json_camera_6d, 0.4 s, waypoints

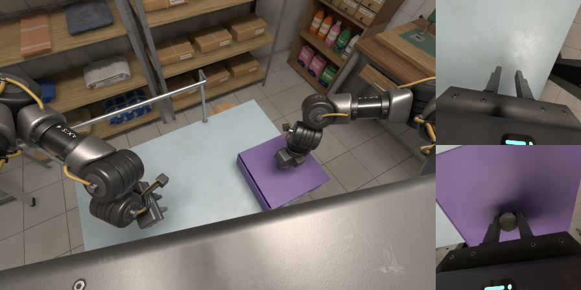R 253 76 755, 0 50 87, 90 -37 21, 33. L -176 180 607, 16 27 95, 50 81 -31, 30. Base. Head -12 60. Camera 797, 0 -50 -87
{"right": {"position": [0.253, 0.076, 0.755], "rotation": [-0.427, -0.784, 0.449, 0.904, -0.370, 0.215], "gripper": 0.033}, "left": {"position": [-0.176, 0.180, 0.607], "rotation": [0.853, -0.522, 0.006, 0.498, 0.810, -0.309], "gripper": 0.030}, "base": [0.000, 0.000, 0.000], "head": [-0.209, 1.047]}

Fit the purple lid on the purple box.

{"right": {"position": [0.250, 0.078, 0.756], "rotation": [-0.422, -0.786, 0.453, 0.907, -0.359, 0.222], "gripper": 0.023}, "left": {"position": [-0.176, 0.180, 0.607], "rotation": [0.853, -0.522, 0.007, 0.498, 0.810, -0.309], "gripper": 0.030}, "base": [0.000, 0.000, 0.000], "head": [-0.212, 1.046]}
